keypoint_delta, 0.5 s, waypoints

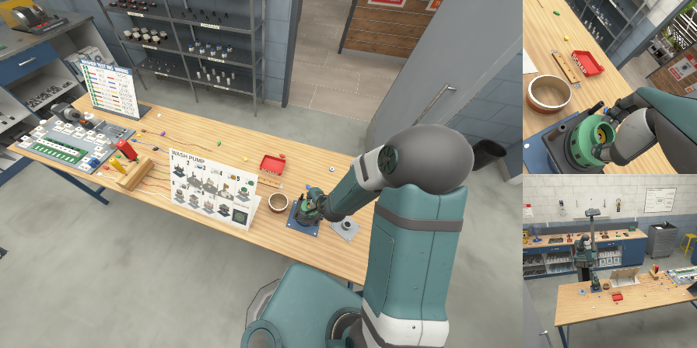R 212 767 359, 0 100 0, 3 0 100, 33, tips 15 20 124, 23 68 125, 6 68 125. Base. Head 35 56. Camera 915, 0 83 56, 100 0 0

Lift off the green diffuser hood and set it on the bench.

R511441500500500515499500485t500514497i500492498m500492498 B500500501 E500500
